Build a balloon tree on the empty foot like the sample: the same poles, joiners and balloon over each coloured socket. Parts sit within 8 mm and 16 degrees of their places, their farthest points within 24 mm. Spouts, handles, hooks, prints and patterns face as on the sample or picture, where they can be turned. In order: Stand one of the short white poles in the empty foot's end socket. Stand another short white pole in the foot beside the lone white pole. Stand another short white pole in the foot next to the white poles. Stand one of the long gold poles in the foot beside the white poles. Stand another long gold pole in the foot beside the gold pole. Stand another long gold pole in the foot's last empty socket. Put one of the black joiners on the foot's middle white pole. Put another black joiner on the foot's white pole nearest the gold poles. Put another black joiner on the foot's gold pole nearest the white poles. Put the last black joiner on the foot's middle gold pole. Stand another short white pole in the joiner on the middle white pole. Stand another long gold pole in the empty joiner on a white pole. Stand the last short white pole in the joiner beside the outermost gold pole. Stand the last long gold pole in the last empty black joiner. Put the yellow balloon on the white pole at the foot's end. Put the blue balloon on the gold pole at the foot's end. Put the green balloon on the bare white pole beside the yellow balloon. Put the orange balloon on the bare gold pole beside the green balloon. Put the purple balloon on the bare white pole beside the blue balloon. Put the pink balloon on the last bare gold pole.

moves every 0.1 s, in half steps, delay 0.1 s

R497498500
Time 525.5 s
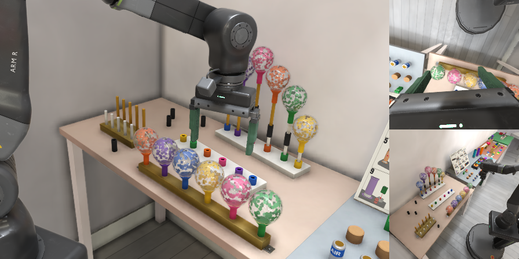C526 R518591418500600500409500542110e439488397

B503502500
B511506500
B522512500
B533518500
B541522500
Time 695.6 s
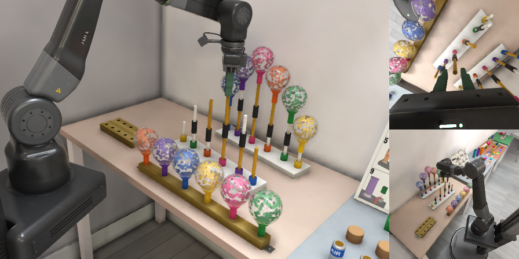C526 R531596515500600499506501600030e452498482

R450520421500490500527
R457546413
R468558412500500500540
R478564413500502500540
R484566416500504500540
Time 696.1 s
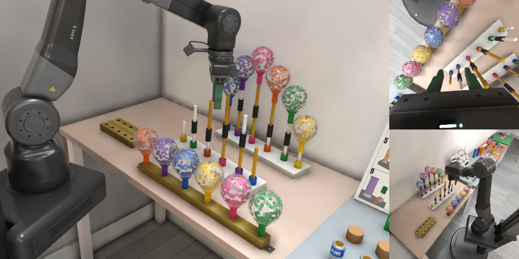C526 R520600494500600500499500600060e445493472

R486568417500506500532
R487570419499508499500
R489572420499508499500
R490576427500506500500
R493584442499504501500
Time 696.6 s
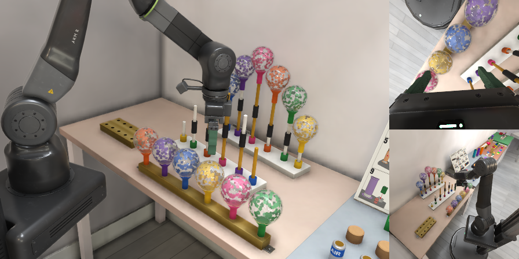C526 R517620471500600500505500600110e453495467

R494588462499504499500
R496582483
R498568496
R497550500
R497530500
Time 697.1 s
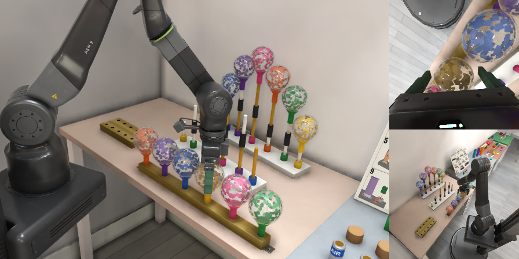C526 R516643462500600500508500600110e469505467

R497512500500500500500
hold
hold
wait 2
R500500500
R501500501
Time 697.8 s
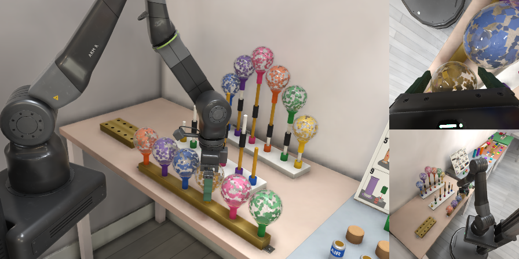C526 R516647462500600500508500600110e472507468

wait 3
R497498500500500500497
hold
hold
R499500499
hold
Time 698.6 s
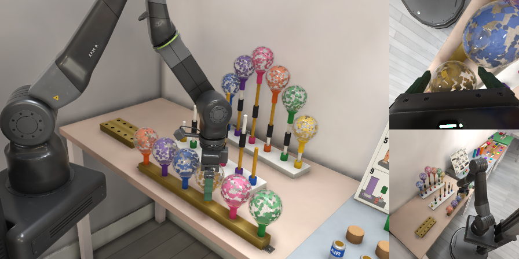C526 R516647462500600500508500600107e472507468

R499498499500500500497
R497498500
R497498500500500500497
hold
R500500500500500500497
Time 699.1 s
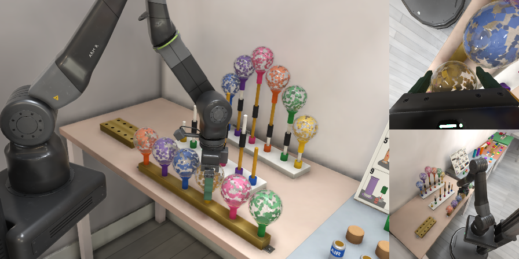C526 R516647462499600500508500600101e472507468

hold
R497498500500500500497
R497498500
R497498500500500500497
hold
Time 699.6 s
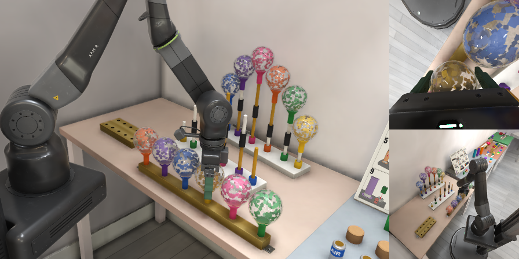C526 R516647462499600500508500600092e472507468

R497500500500500500497
hold
R499498499500500500497
hold
R499498501499500499497
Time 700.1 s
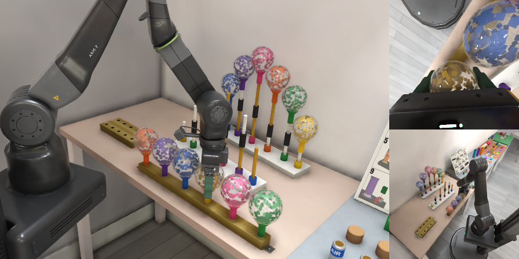C526 R516647462499600500508500600086e472507468

R499500501
R497500500500500500497
hold
R499498499501500499497
hold
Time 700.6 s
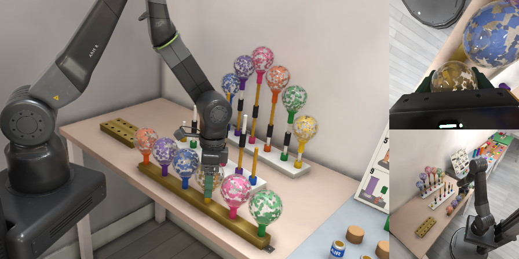C526 R516647462499600499508501600080e472507468

R500498500500500500497
R499500501
R497500500500500500497
hold
R497500500500500500497
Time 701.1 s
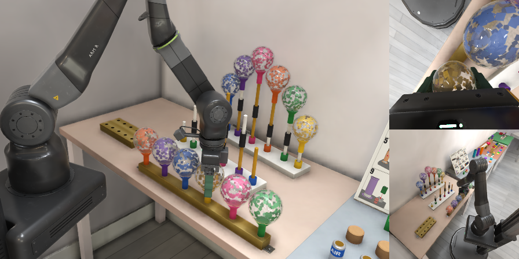C526 R516647462500600500508500600075e472507468

hold
R499500501500500500497
hold
R500500500500500500497
hold
hold
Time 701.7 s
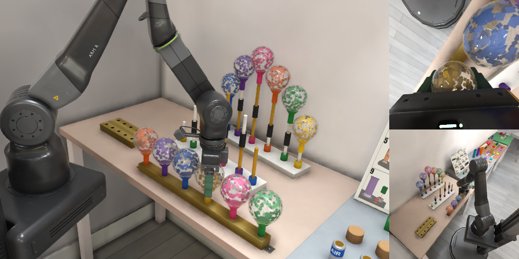C526 R516647462499600499508501600075e472507468

R497500500500500500497
hold
hold
hold
R497500500500500500507
hold
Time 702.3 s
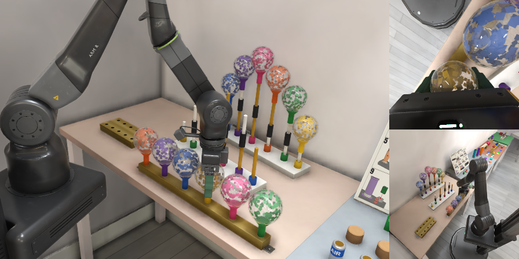C526 R516647462499600499508501600081e472507468

R497496500500500500507
R497482500
R499464501
R502448504500500500507
R505442518500502500500
R511442548
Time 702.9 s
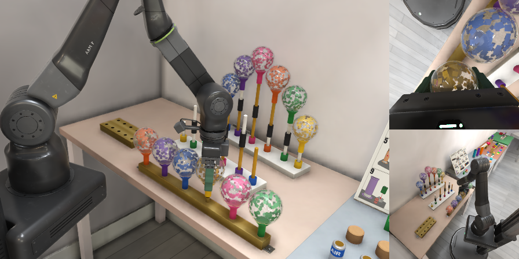C526 R517640462499600499508501600081e467503467

R514446574500502500500
R508454590500504500500
R495462595
R481468596
R470472594
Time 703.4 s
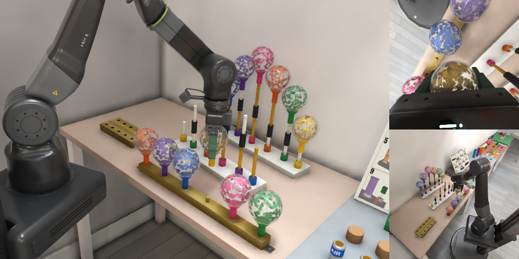C526 R519627482499600499511501599081e457499474

R464472591501502499500
R461474591
R458476591501502501500
R458476591
R458478591501502501500
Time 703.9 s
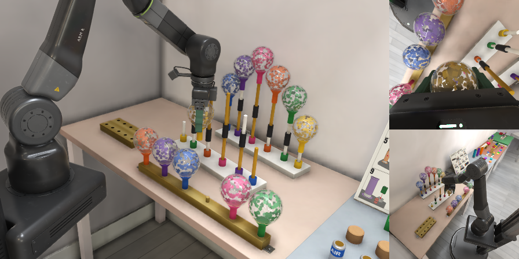C526 R510620505500600499512501599081e448497483

R460480593
R462482593500502500500
R468486595
R474492598503504500500
R481496596503504500500
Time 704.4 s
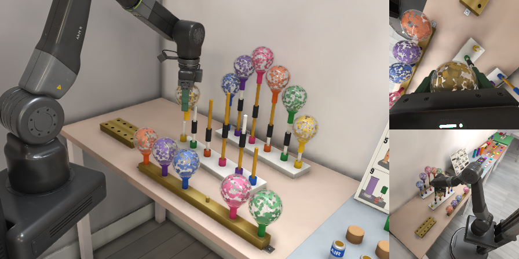C526 R499614534500600499514501599081e441498492

R491500588500504500500
R500506572
R502514545
R501514520
R500506506
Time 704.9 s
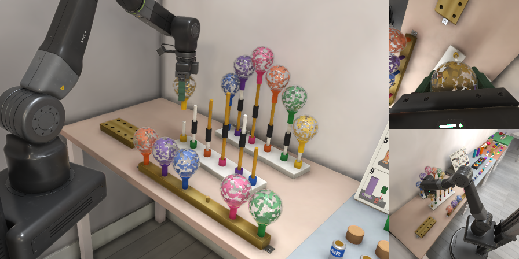C526 R497616556500600499517501599081e442504504

hold
hold
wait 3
R498500496
hold
hold
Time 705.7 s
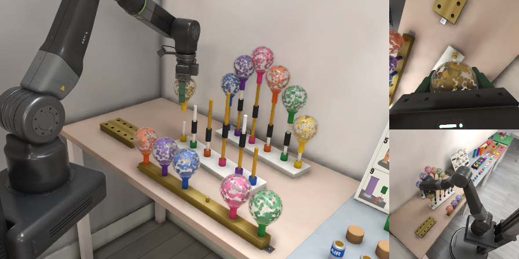C526 R497617556500600499517501599081e442505505

hold
R501522501
R503544503
R501548501
R499536499
R497524497
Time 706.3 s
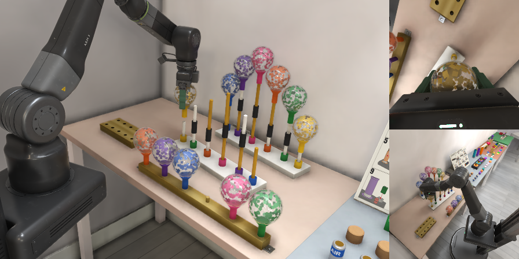C526 R498625557500600499517501599081e445508508

R499512499
R499506499
R499508499
R499510499
R499514499
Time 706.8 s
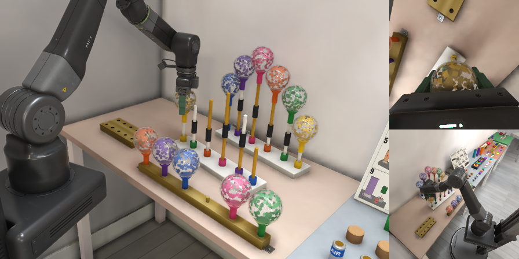C526 R498629557500600499517501599081e446510510

R499514499
R499514499
R499512499
R499512499
R497512497
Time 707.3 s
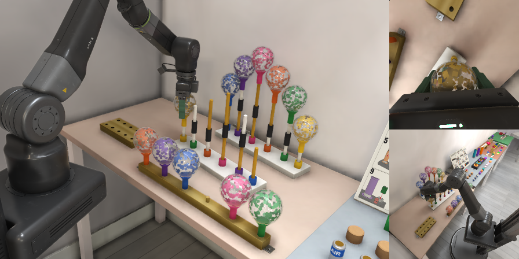C526 R498633557500600499517501599081e447511512

R497510497
hold
hold
R499504499
R499500499
R497498497
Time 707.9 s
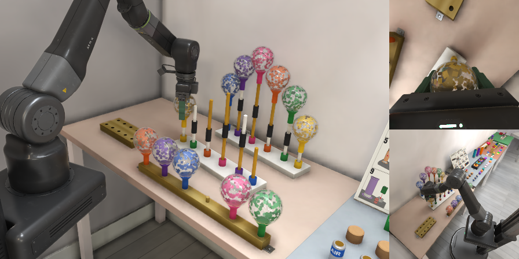C526 R498634557500600499517501599081e447512512

hold
hold
R499502499
R499504499500500500519
hold
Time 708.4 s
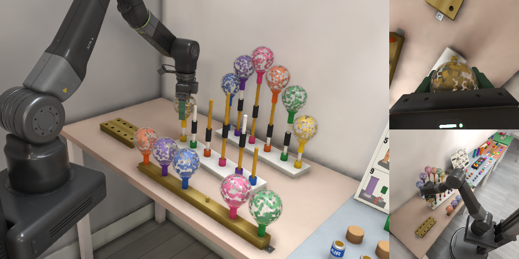C526 R498634557500600499517501599081e447512512

hold
hold
hold
R499500499
R497496497
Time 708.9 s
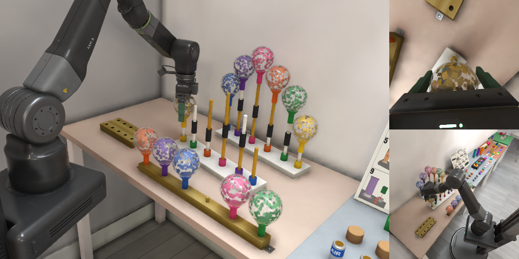C526 R498634557500600499517501599100e447512512

R499482499
R499464499
R499438499
R500420494
R504412474501504501500
